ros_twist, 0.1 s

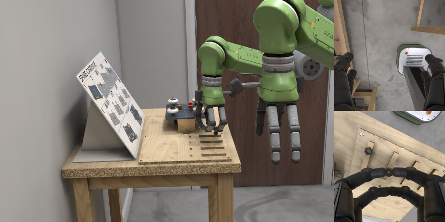R 482 -98 867, 8 4 -100, -40 92 0, 8, tips 19 -12 130, 18 12 131, -18 5 128, -18 -6 127. L 385 364 1009, 0 0 -100, 0 -100 0, 126, tips 18 74 147, 18 -74 147, -18 -74 147, -18 74 147. Base. Camera 584 1164 1336, 2 -95 -30, -100 -1 -5

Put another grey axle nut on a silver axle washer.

right_twist: {linear: {x: 0.010, y: -0.184, z: 0.094}, angular: {x: -0.05, y: -0.01, z: 1.57}}
right_gripper: {position: 0.000}
right_thumb: {thumb_x: 0.000, thumb_y: 0.000, thumb_z: 0.000}
right_index: {index_x: 0.000, index_y: 0.000, index_z: 0.000}
right_middle: {middle_x: 0.000, middle_y: 0.000, middle_z: 0.000}
right_ring: {ring_x: 0.000, ring_y: 0.000, ring_z: 0.000}
left_twist: {linear: {x: 0.002, y: -0.004, z: 0.001}, angular: {x: 0.00, y: 0.00, z: 0.00}}
left_gripper: {position: 0.126}
left_thumb: {thumb_x: 0.000, thumb_y: 0.000, thumb_z: 0.000}
left_index: {index_x: 0.000, index_y: 0.000, index_z: 0.000}
left_middle: {middle_x: 0.000, middle_y: 0.000, middle_z: 0.000}
left_ring: {ring_x: 0.000, ring_y: 0.000, ring_z: 0.000}
cmd_vel: {linear: {x: 0.000, y: 0.000}, angular: {z: 0.00}}
